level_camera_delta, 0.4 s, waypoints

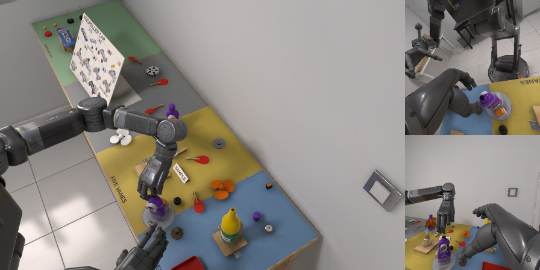R -165 894 378, 4 57 82, 74 -57 35, 96, tips 15 -12 123, 21 106 124, 4 106 125, -13 107 122, -28 104 102. L -160 973 586, -1 100 -1, 56 1 83, 36, tips 15 -21 124, 24 -73 125, 6 -72 125, -10 -40 66, -21 -39 60. Base. Camera 1168, 0 77 64, 100 0 0

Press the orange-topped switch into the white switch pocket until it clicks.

R497499498500500500500t500500500 L497498498500500500501t500500500i500500500m500501500r500499499l500499499 B511505500
